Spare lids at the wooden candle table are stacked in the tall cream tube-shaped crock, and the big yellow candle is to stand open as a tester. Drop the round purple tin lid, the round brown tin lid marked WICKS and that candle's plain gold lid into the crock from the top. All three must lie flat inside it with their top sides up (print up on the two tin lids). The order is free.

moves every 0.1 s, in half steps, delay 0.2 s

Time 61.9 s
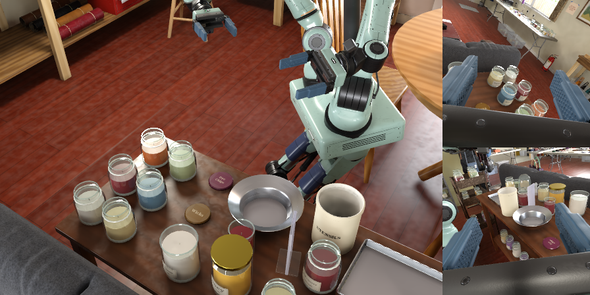C542 R496684599539507408408492461094e540651671 L539663503405507469468475591094e614641591

hold
L492500488
L481502468
L466508438501502494500
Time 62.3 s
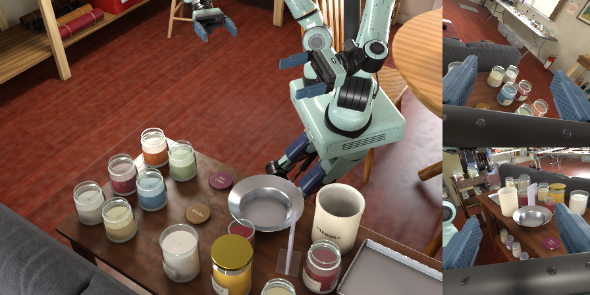C542 R496684599539507408408492461094e540651671 L538663503405507469468475591094e614641591

L453516412499504487500
L443526395499506478500
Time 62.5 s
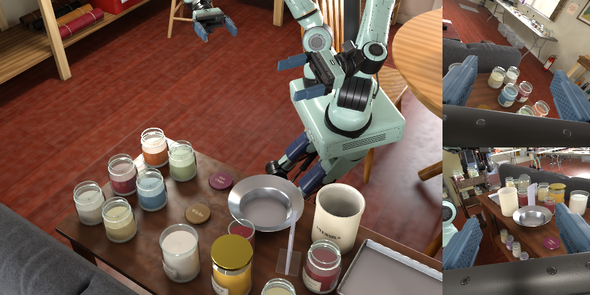C542 R496684599539507408408492461094e540651671 L536664499405508469468475592094e613638585

L439536387499506471500
L439544387499506467500
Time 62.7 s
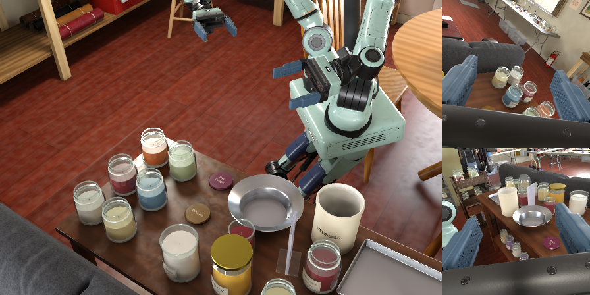C542 R496684599539507408408492461094e540651671 L531665490405513471469477592094e609635575

L439550387500506465500
L441558388499508462500
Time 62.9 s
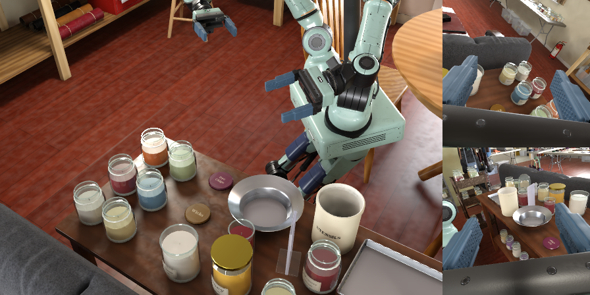C542 R496684599539507408408492461094e540651671 L526669480406523473469480593094e604634563

L443564389498508460500
L446570392498508458500
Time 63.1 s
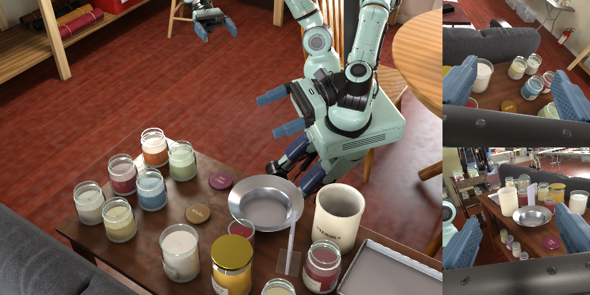C542 R496684599539507408408492461094e540651671 L520674470409533476469484594094e600634552

L449576396498508458500
L452582399498508460500
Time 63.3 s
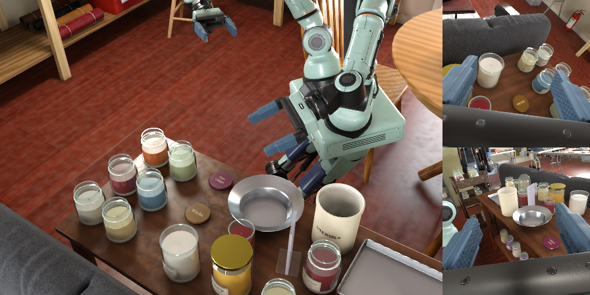C542 R496684599539507408408492461094e540651671 L515680461413544478470488595094e595636541

L455588402499508462500
L457594408498508464500
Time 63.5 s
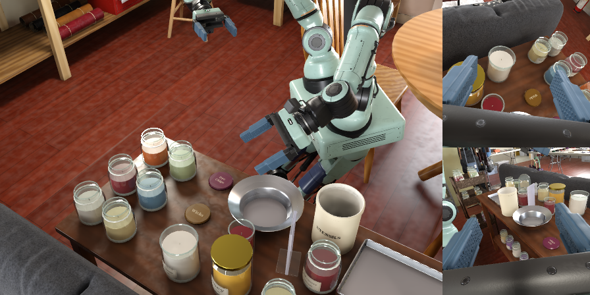C542 R496684599539507408408492461094e540651671 L511687452418554480472492596094e591640529

L459600413499506467500
L462606421497506471500
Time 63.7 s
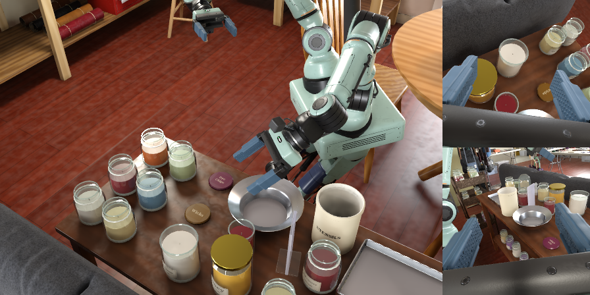C542 R496684599539507408408492461094e540651671 L507695444424563483474495596094e587646519

L465612429499504478500
L472604443498502484500
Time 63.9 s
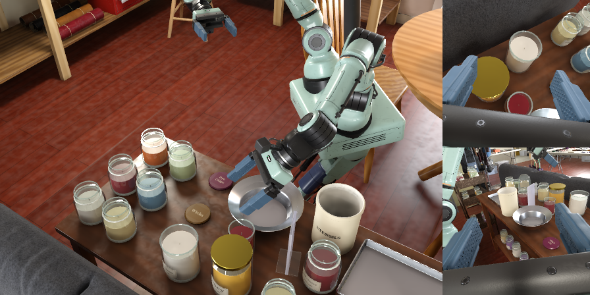C542 R496684599539507408408492461094e540651671 L504704437430570484476498597094e583654510

L481588457
L489556476
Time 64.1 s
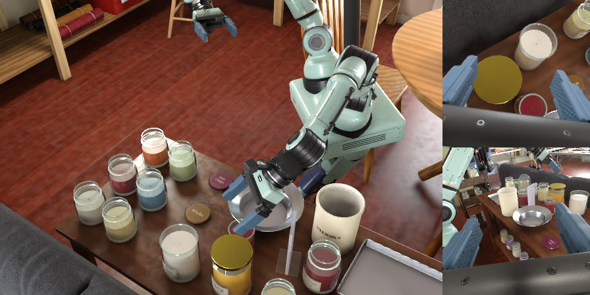C542 R496684599539507408408493461094e540651671 L501714431434574485477499597094e578661504

L495528487
hold
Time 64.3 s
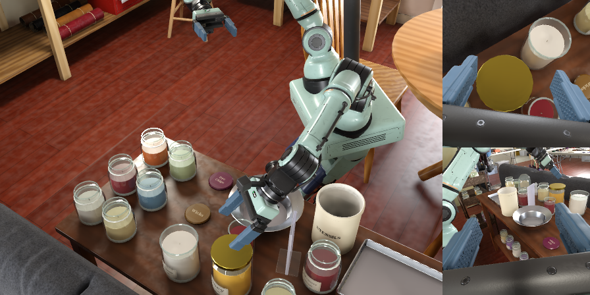C542 R496684599539507408408493461094e540651671 L500720428435574485477500597094e576665501

L500502500
hold
